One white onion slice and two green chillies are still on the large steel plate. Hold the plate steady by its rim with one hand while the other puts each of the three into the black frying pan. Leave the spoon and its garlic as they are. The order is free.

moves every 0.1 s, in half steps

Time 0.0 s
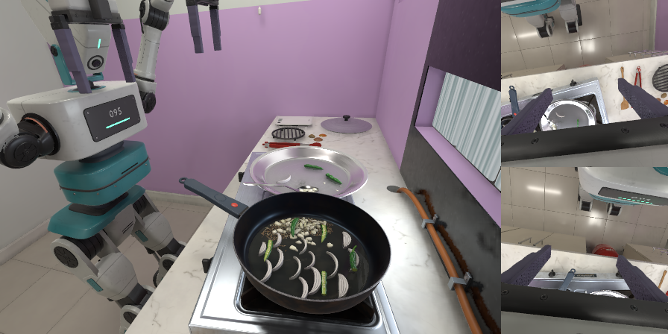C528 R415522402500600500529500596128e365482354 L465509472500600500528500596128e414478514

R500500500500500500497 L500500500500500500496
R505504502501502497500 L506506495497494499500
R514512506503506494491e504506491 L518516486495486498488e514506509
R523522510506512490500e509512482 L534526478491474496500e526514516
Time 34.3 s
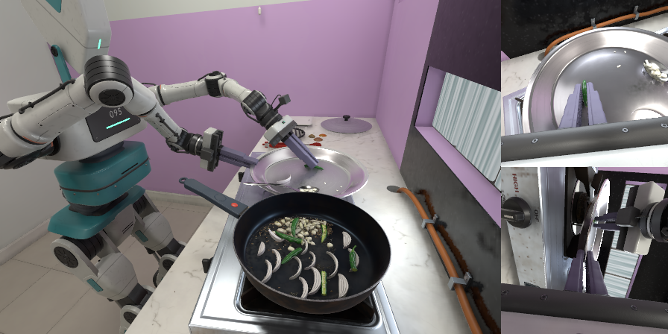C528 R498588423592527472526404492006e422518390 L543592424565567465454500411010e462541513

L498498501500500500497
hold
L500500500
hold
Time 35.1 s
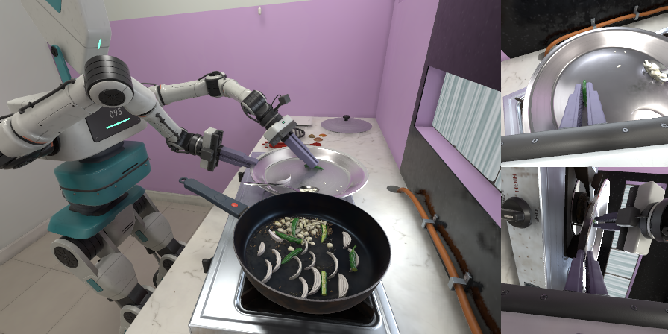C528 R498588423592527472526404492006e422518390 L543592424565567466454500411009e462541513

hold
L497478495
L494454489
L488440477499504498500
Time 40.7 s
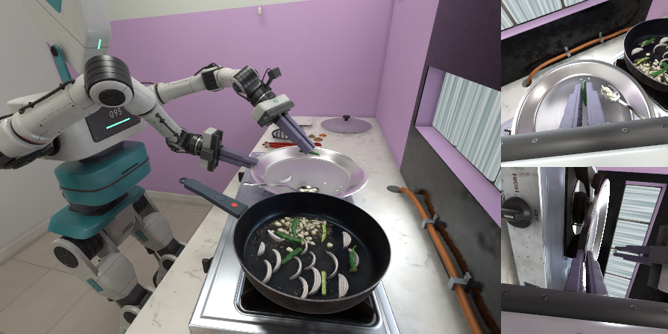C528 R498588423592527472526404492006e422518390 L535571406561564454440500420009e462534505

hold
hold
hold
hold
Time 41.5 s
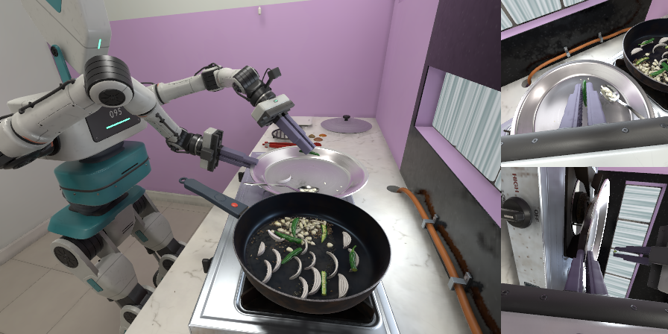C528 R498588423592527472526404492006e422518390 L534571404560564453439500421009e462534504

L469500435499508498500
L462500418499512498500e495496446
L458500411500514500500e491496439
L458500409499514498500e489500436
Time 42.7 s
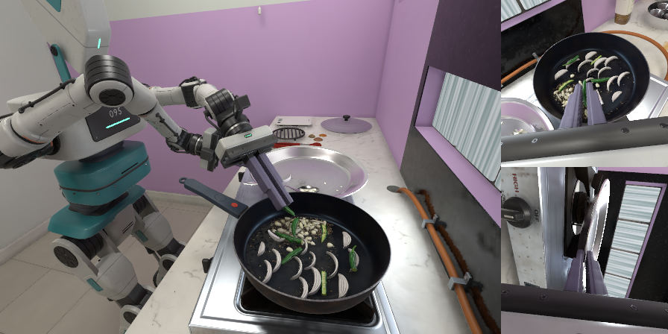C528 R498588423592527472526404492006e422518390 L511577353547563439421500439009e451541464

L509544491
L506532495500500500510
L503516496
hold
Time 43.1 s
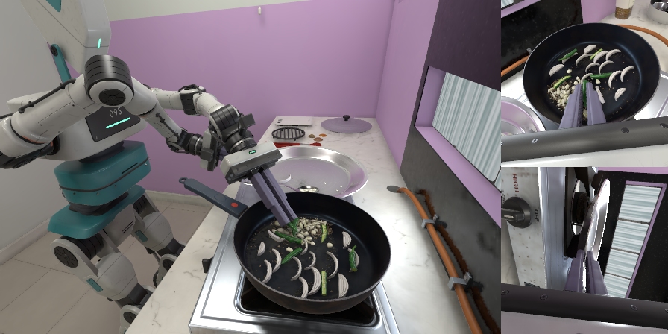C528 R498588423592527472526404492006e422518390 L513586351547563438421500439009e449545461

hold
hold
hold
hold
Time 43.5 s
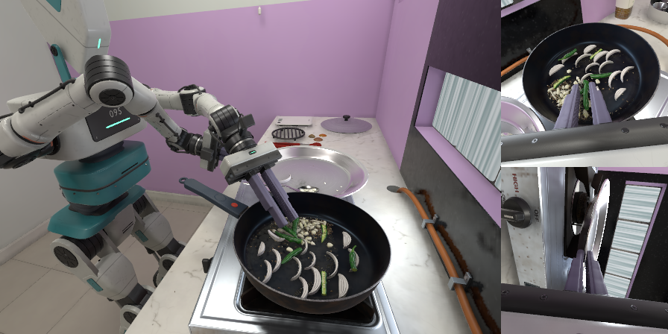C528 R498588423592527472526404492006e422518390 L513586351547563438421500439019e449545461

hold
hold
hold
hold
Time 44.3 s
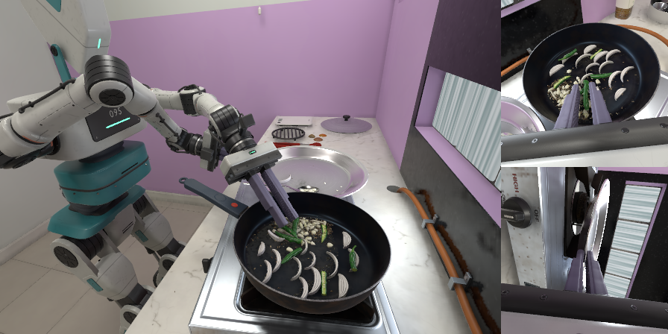C528 R498588423592527472526404492006e422518390 L513586351547563438421500439019e449545461

hold
hold
hold
hold
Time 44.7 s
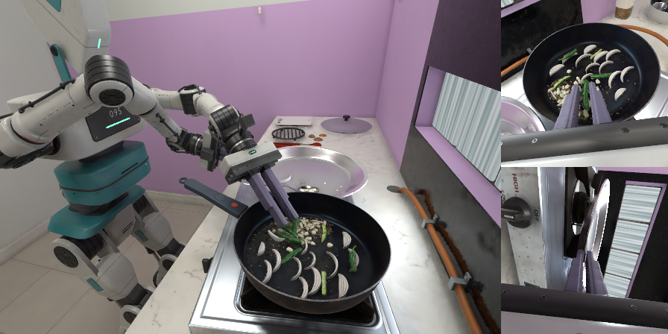C528 R498588423592527472526404492006e422518390 L513586351547563438421500439019e449545461

hold
hold
hold
hold
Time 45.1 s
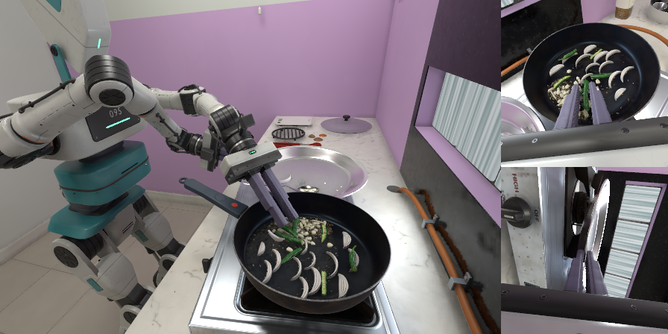C528 R498588423592527472526404492006e422518390 L513586351547563438421500439019e449545461

hold
hold
hold
hold
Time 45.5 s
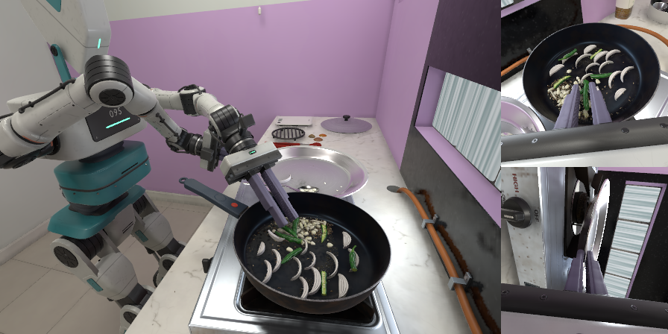C528 R498588423592527472526404492006e422518390 L513586351547563438421500439019e449545461

hold
hold
hold
hold
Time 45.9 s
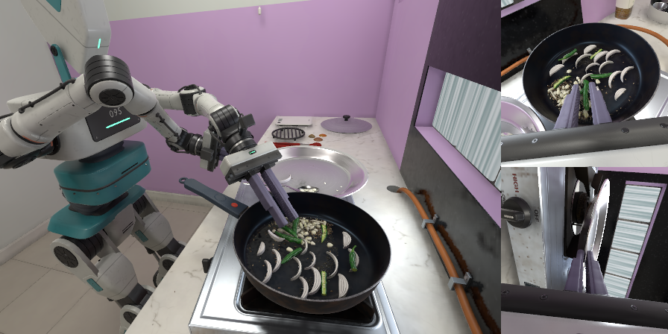C528 R498588423592527472526404492006e422518390 L513586351547563438421500439019e449545461

hold
hold
hold
hold
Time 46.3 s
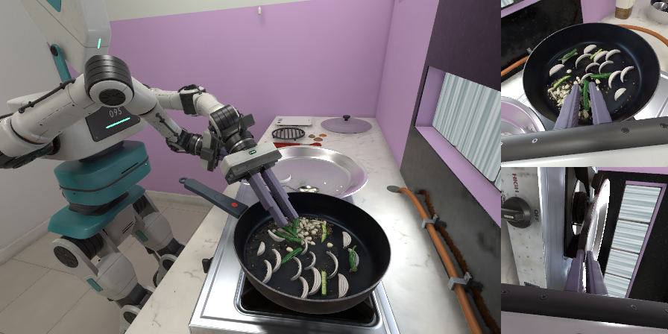C528 R498588423592527472526404492006e422518390 L513586351547563438421500439019e449545461

hold
hold
hold
hold
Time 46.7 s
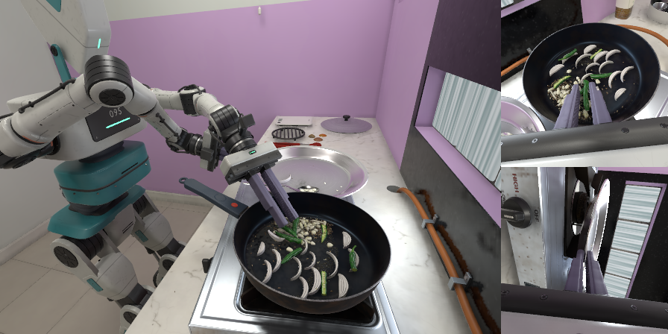C528 R498588423592527472526404492006e422518390 L513586351547563438421500439019e449545461

hold
hold
hold
hold
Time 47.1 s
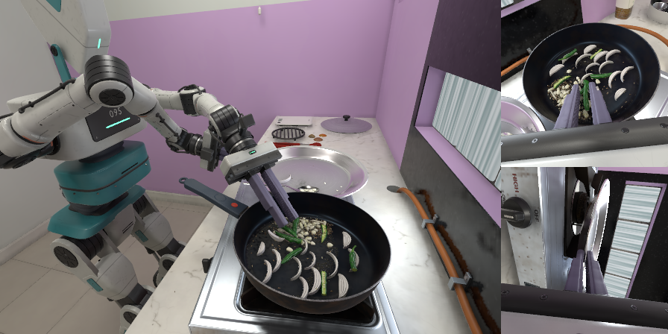C528 R498588423592527472526404492006e422518390 L513586351547563438421500439019e449545461

hold
hold
hold
hold
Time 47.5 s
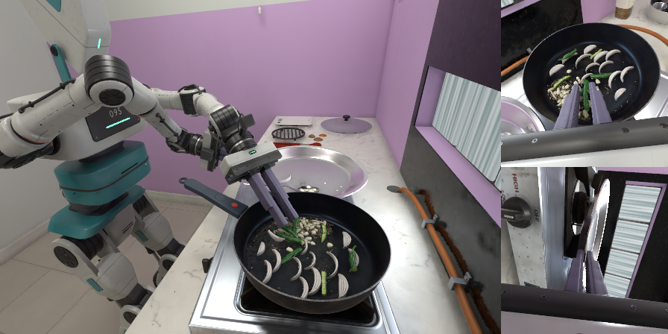C528 R498588423592527472526404492006e422518390 L513586351547563438421500439019e449545461

hold
hold
hold
hold
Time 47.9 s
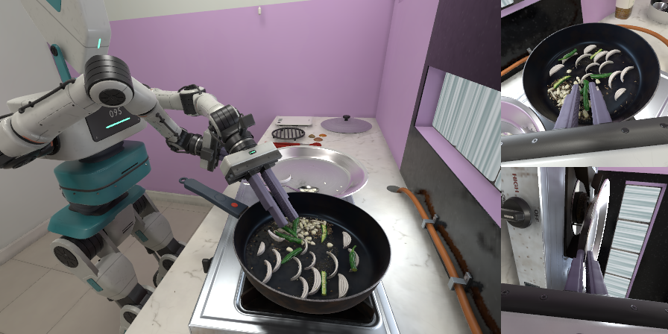C528 R498588423592527472526404492006e422518390 L513586351547563438421500439019e449545461

hold
hold
hold
hold
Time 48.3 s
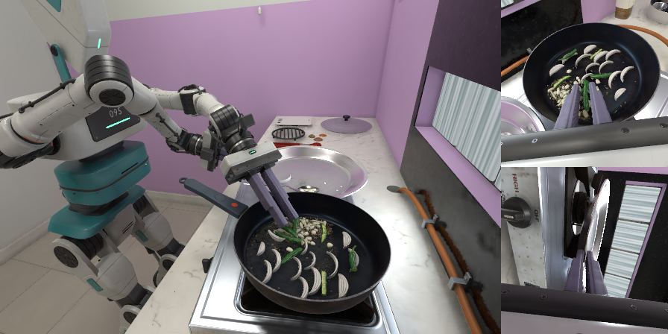C528 R498588423592527472526404492006e422518390 L513586351547563438421500439019e449545461

L497480504
L495456512
L495438525
L496432536500496500500
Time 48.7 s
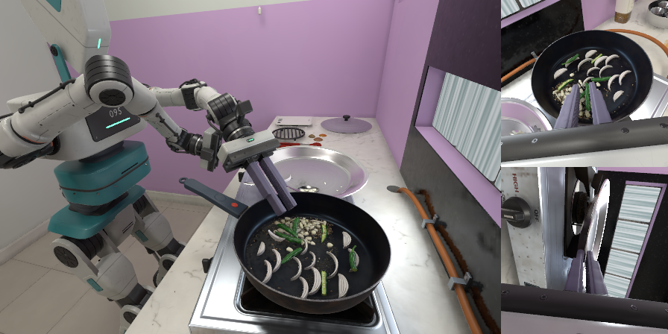C528 R498588423592527472526404492006e422518390 L512578354547563438421500439019e451540465

L501452542502484504500
L505480545504472507500
L506498546504466507500
L509502552503464505500
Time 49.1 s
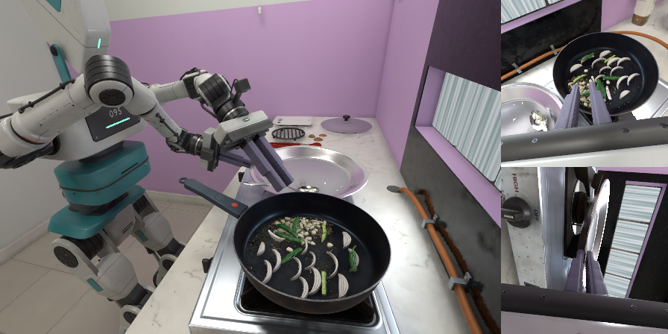C528 R498588423592527472526404492006e422518390 L513571362554565447431499428019e453533470

L509502552504464507500
L508506550504466507500
L504508547504466507500
L505510549504466507500
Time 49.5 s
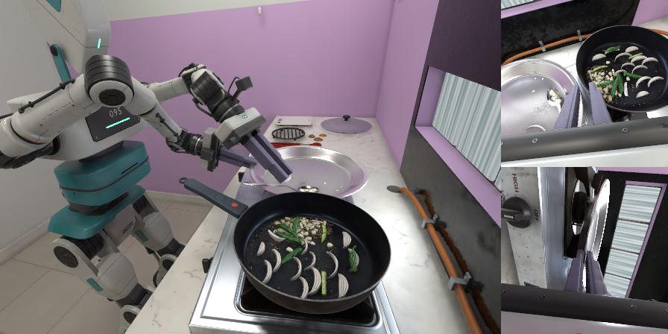C528 R498588423592527472526404492006e422518390 L515572374563569464452497412019e452530470

L504508547502466508500
L505508549502464508497
L504510547502464508500
L503512546499466507500
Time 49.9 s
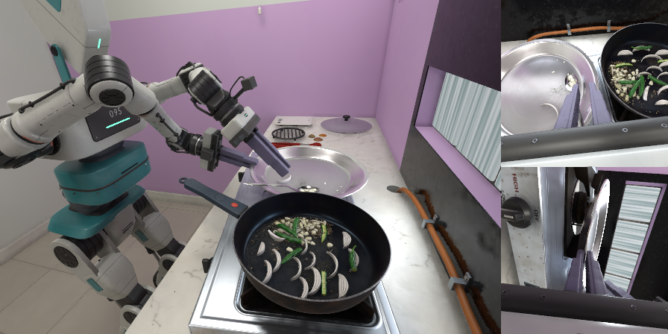C528 R498588423592527472526404492006e422518390 L516574385566573482478496403019e451529468

L503514546499466507500
L502514546499466507500
L501514545497466508500
L502514546497466508500
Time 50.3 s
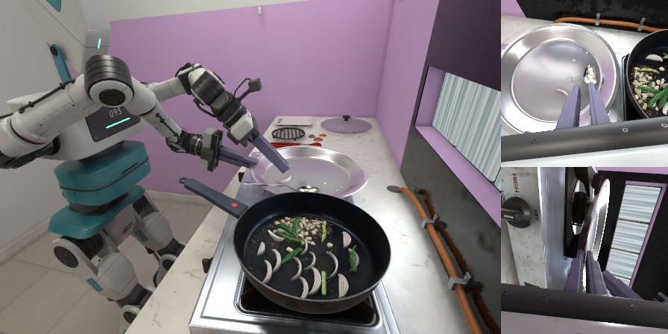C528 R498588423592527472526404492006e422518390 L516578396563577500508494400016e450529467

L502514544498466505500
L501514538500470504500
L499510528500478504500
L498506519499484503500
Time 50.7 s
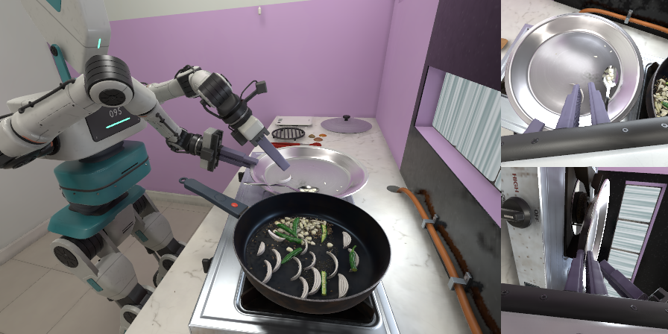C528 R498588423592527472526404492006e422518390 L517580404559580513530494405016e449531465

L501502511
hold
L500500500
hold
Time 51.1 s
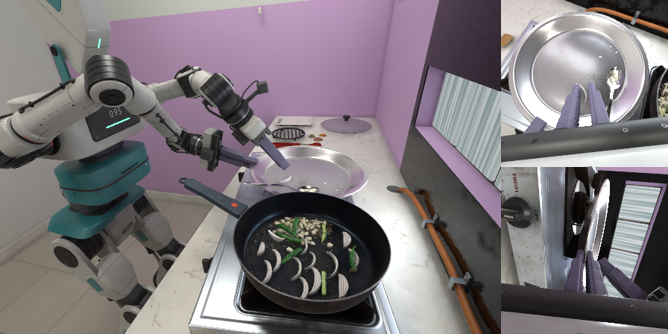C528 R498588423592527472526404492006e422518390 L517581406558580515533494406016e449531465

hold
hold
hold
hold
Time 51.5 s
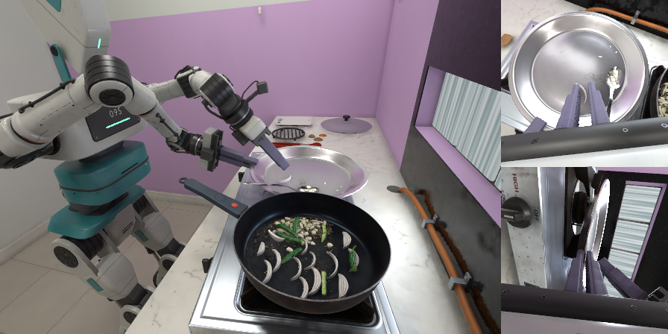C528 R498588423592527472526404492006e422518390 L517581406558580515533494406016e449531465

hold
hold
hold
hold
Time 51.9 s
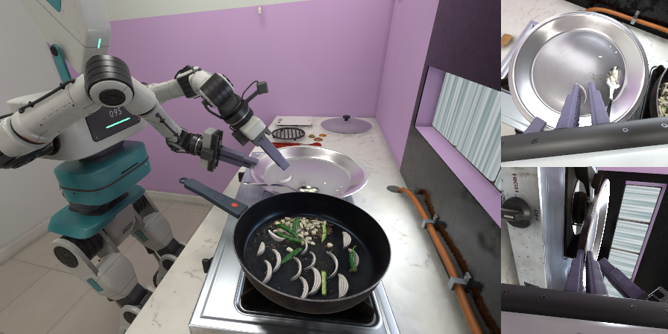C528 R498588423592527472526404492006e422518390 L517581405558580515533494406016e449531465

hold
hold
hold
hold
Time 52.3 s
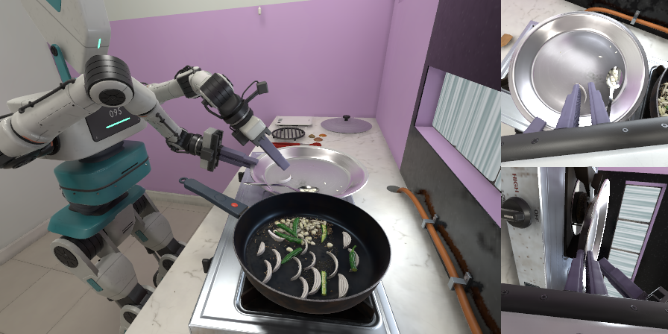C528 R498588423592527472526404492006e422518390 L517581405558580515533494406016e449531465

hold
hold
hold
hold
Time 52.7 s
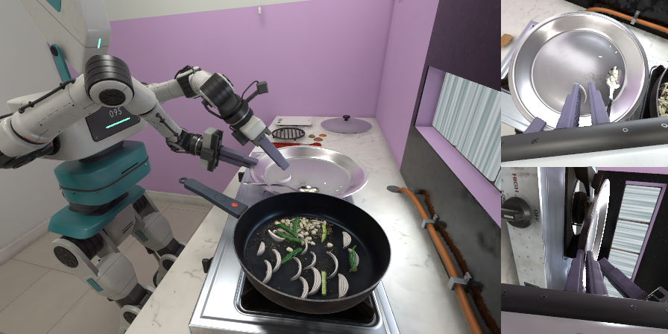C528 R498588423592527472526404492006e422518390 L517581405558580515533494406016e449531465

hold
hold
hold
hold
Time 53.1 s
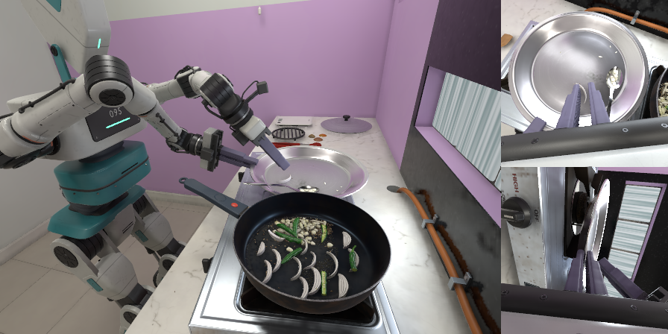C528 R498588423592527472526404492006e422518390 L517581405558580515533494406016e449531465

hold
hold
hold
hold
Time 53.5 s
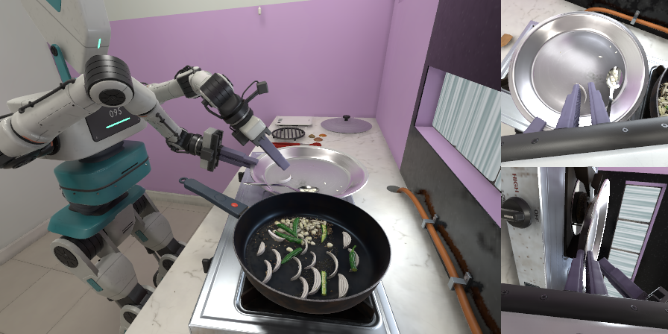C528 R498588423592527472526404492006e422518390 L517581405558580515533494406016e449531465

hold
hold
hold
hold
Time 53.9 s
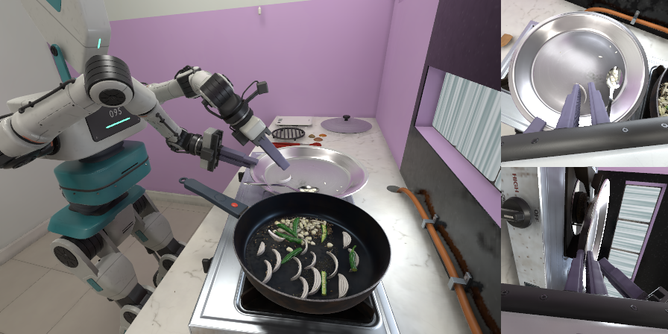C528 R498588423592527472526404492006e422518390 L517581405558580515533494406016e449531465

hold
hold
hold
hold
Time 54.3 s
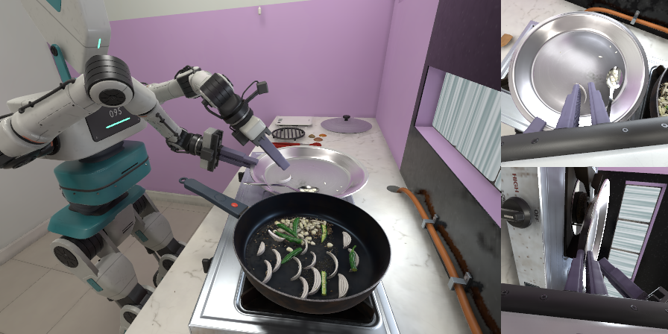C528 R498588423592527472526404492006e422518390 L517581405558580515533494406016e449531465

hold
hold
hold
hold
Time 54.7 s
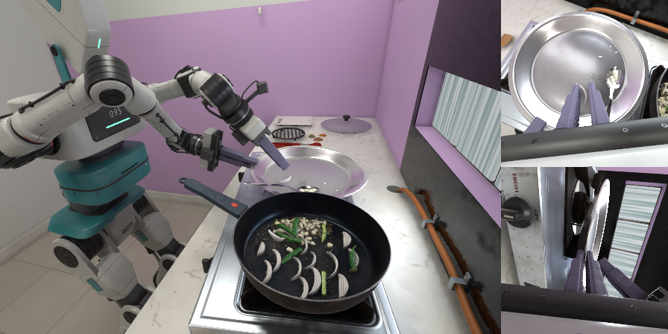C528 R498588423592527472526404492006e422518390 L517581405558580515533494406016e449531465

hold
hold
hold
hold
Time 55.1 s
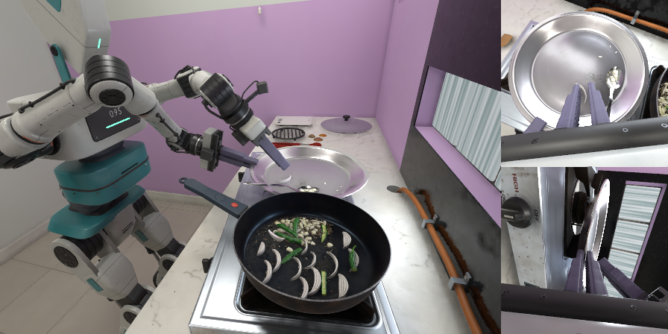C528 R498588423592527472526404492006e422518390 L517581405558580515533494406016e449531465

hold
hold
hold
hold
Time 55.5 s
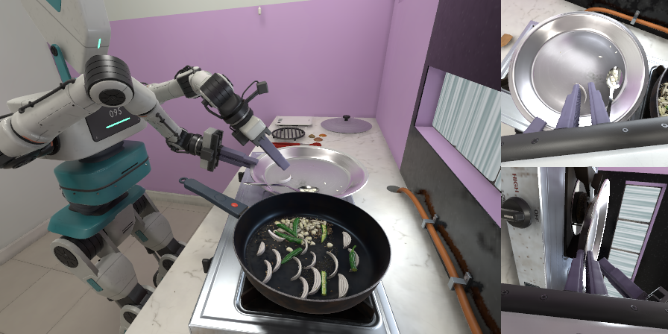C528 R498588423592527472526404492006e422518390 L517581405558580515533494406016e449531465

hold
hold
hold
hold
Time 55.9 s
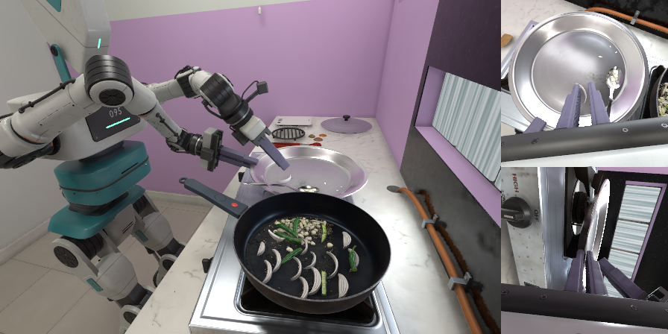C528 R498588423592527472526404492006e422518390 L517581405558580515533494406016e449531465

hold
hold
hold
hold
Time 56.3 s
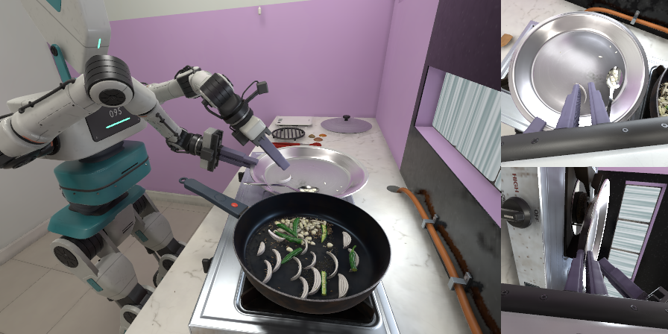C528 R498588423592527472526404492006e422518390 L517581405558580515533494406016e449531465

hold
hold
hold
hold
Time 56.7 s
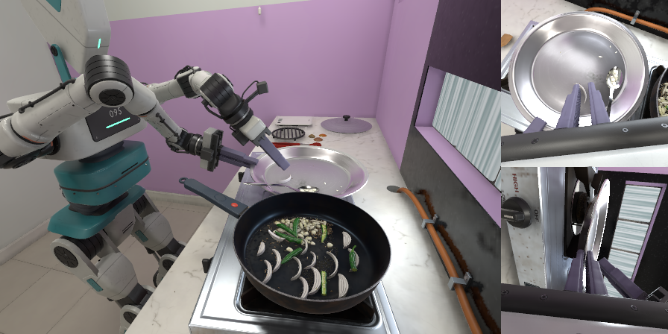C528 R498588423592527472526404492006e422518390 L517581405558580515533494406016e449531465

hold
hold
hold
hold
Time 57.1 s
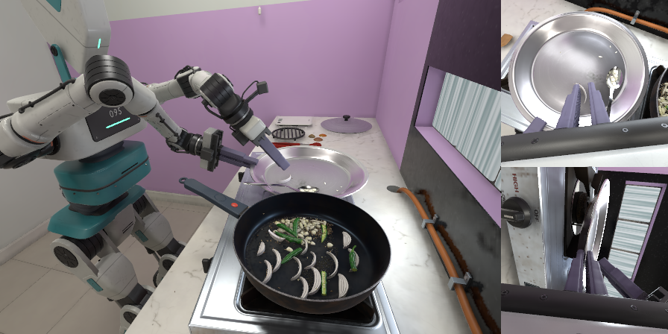C528 R498588423592527472526404492006e422518390 L517581405558580515533494406016e449531465

hold
hold
hold
hold
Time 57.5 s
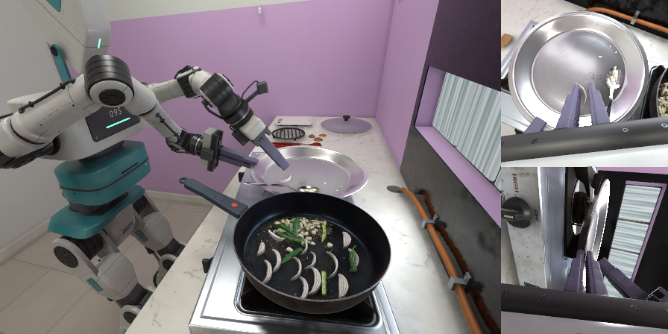C528 R498588423592527472526404492006e422518390 L517581405558580515533494406016e449531465

hold
hold
hold
hold
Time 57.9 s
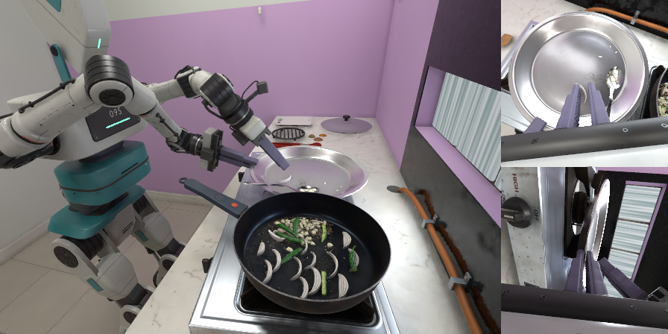C528 R498588423592527472526404492006e422518390 L517581405558580515533494406016e449531465

hold
hold
hold
hold
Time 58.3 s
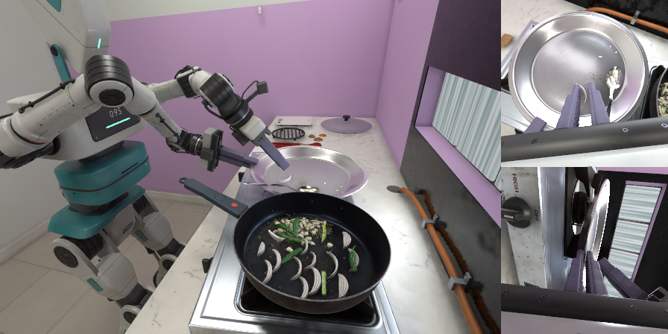C528 R498588423592527472526404492006e422518390 L517581405558580515533494406016e449531465

hold
hold
hold
hold
